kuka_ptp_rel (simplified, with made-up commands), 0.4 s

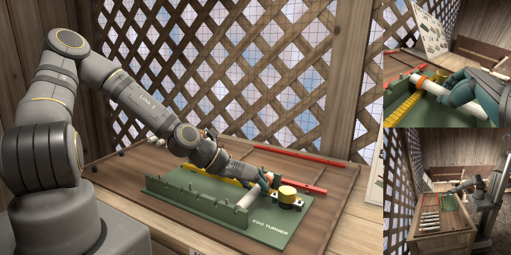R joints -54 56 -65 134 17 -8 94, 449 -175 920, 51 -13 -85, 2 -99 16, 17, tips 13 25 105, 18 54 105, 3 54 105. Torso joints 593. Base. Camera -118 -438 1300, 74 59 -34, 61 -79 -4

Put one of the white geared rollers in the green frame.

PTP_REL {A1 0.35, A2 0.46, A3 0.53, A4 -0.25, A5 0.31, A6 -0.22, A7 0.13}
GRIP(1.6)
SET_thumb({thumb_x -1.3, thumb_y -7.2, thumb_z 2.8})
SET_index({index_x 0.5, index_y 4.1, index_z 1.6})
SET_middle({middle_x -0.2, middle_y 1.8, middle_z 1.6})
